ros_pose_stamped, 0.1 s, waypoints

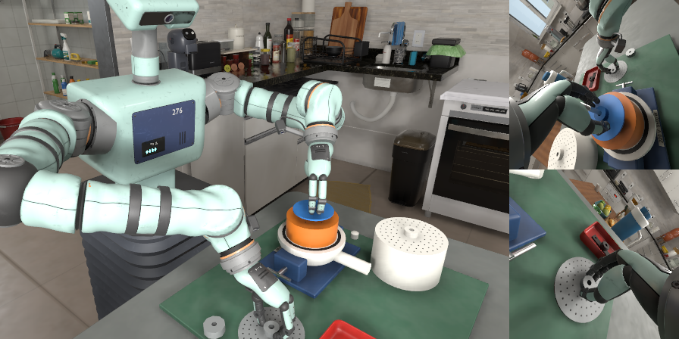R 582 -177 26, 0 0 -100, 100 1 0, 21, tips 12 20 105, 20 54 105, 5 54 106. L 525 25 147, 0 0 -100, -64 77 0, 36, tips 13 -15 105, 20 -63 106, 6 -63 105. Base. Camera 848 -534 491, -59 70 -40, 76 65 0
right_pose: {position: {x: 0.5817, y: -0.1768, z: 0.0255}, orientation: {x: -0.705, y: -0.709, z: -0.001, w: 0.001}}
right_gripper: {position: 0.0213}
right_thumb: {thumb_x: 0.0125, thumb_y: 0.0198, thumb_z: 0.1048}
right_index: {index_x: 0.0201, index_y: 0.0536, index_z: 0.1054}
right_middle: {middle_x: 0.0053, middle_y: 0.0536, middle_z: 0.1056}
left_pose: {position: {x: 0.5247, y: 0.0251, z: 0.1471}, orientation: {x: -0.341, y: 0.940, z: 0.000, w: 0.001}}
left_gripper: {position: 0.0356}
left_thumb: {thumb_x: 0.0126, thumb_y: -0.0151, thumb_z: 0.1047}
left_index: {index_x: 0.0199, index_y: -0.0633, index_z: 0.1056}
left_middle: {middle_x: 0.0057, middle_y: -0.0633, middle_z: 0.1054}
base: {forward: 0.0000, left: 0.0000, turn_left: 0.000}

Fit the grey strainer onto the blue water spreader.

right_pose: {position: {x: 0.5817, y: -0.1768, z: 0.0335}, orientation: {x: -0.708, y: -0.706, z: -0.001, w: 0.002}}
right_gripper: {position: 0.0042}
right_thumb: {thumb_x: 0.0136, thumb_y: 0.0345, thumb_z: 0.1016}
right_index: {index_x: 0.0189, index_y: 0.0484, index_z: 0.1042}
right_middle: {middle_x: 0.0053, middle_y: 0.0481, middle_z: 0.1036}
left_pose: {position: {x: 0.5247, y: 0.0251, z: 0.1531}, orientation: {x: -0.345, y: 0.938, z: 0.000, w: 0.001}}
left_gripper: {position: 0.0425}
left_thumb: {thumb_x: 0.0126, thumb_y: -0.0101, thumb_z: 0.1047}
left_index: {index_x: 0.0199, index_y: -0.0683, index_z: 0.1056}
left_middle: {middle_x: 0.0057, middle_y: -0.0683, middle_z: 0.1054}
base: {forward: -0.0002, left: -0.0003, turn_left: 0.000}
